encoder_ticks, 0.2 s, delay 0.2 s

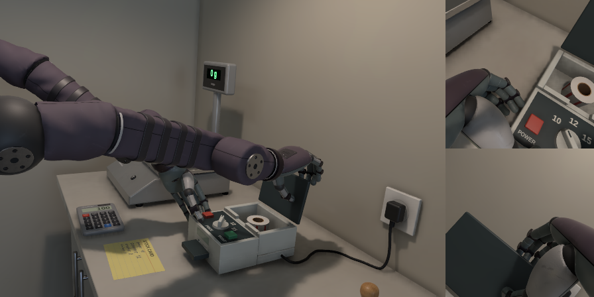R joints -2 62 9 49 -28 -2 -1, 963 -128 160, 61 17 -77, 74 22 64, 41, tips 15 13 139, 21 68 140, 4 68 140, -12 69 136, -27 72 121. L joints -20 50 -2 82 -47 27 118, 781 -14 66, 20 -63 -75, -61 -68 40, 62, tips 16 -3 140, 21 -80 141, 4 -79 141, -12 -81 136, -27 -84 121. Torso joints 528. Camera 401 -750 445, 48 84 -24, 87 -48 7
2022,2757,2152,2601,1727,2020,2034,41,15,13,139,21,68,140,4,68,140,-12,69,136,-27,72,121,1822,2622,2024,2986,1510,2359,3395,62,16,-3,140,21,-80,141,4,-79,141,-12,-81,136,-27,-84,121,528

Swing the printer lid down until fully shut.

2024,2760,2154,2601,1727,2012,2032,38,15,15,139,21,69,140,4,69,140,-12,69,136,-27,72,121,1817,2627,2020,2986,1508,2353,3401,61,15,-4,140,22,-80,140,4,-80,141,-12,-80,136,-28,-83,121,528
